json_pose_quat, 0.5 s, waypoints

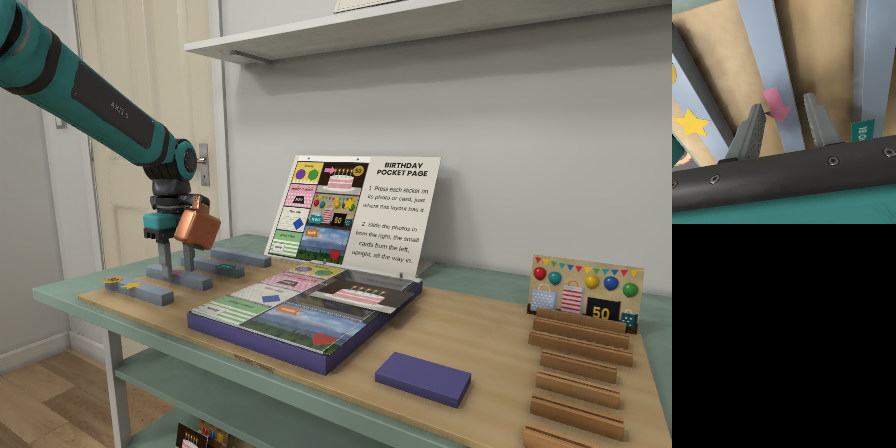R 682 62 39, 0 0 -100, 96 -28 0, 43. Camera -8 -464 288, 95 26 -19, 26 -97 0
{"arm": {"position": [0.682, 0.062, 0.039], "rotation": [0.001, 0.801, 0.599, 0.001], "gripper": 0.043}}

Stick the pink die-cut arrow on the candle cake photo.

{"arm": {"position": [0.683, 0.062, 0.039], "rotation": [0.000, 0.801, 0.599, 0.000], "gripper": 0.037}}
